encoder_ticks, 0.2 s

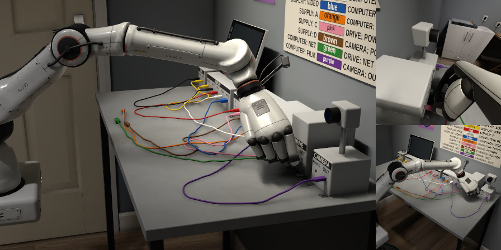R joints 21 43 57 -50 66 81, 806 -365 833, 41 4 -91, -14 -99 -10, 0, tips 22 51 154, 26 82 157, 9 64 89, -15 61 79, -32 60 72. Torso joints 290. Base. Camera 268 -1483 1327, 23 92 -31, 97 -24 -1
2282,2540,2694,1481,2795,2970,0,22,51,154,26,82,157,9,64,89,-15,61,79,-32,60,72,290,0,0,2048

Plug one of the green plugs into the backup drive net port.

2281,2546,2683,1481,2799,2967,0,25,66,147,29,66,148,9,64,89,-15,62,79,-31,60,72,290,0,0,2048
